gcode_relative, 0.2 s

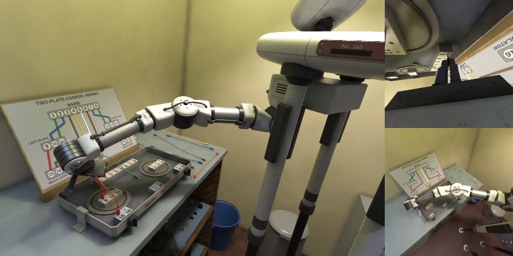R 503 603 79, 61 -35 -71, 50 86 1, 7. Base. Camera -231 710 539, 77 -53 -35, -53 -84 9

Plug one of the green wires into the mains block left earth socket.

G91 G1 X0.0 Y0.6 Z-4.9 A0.0 B0.0 C0.0 S0.2
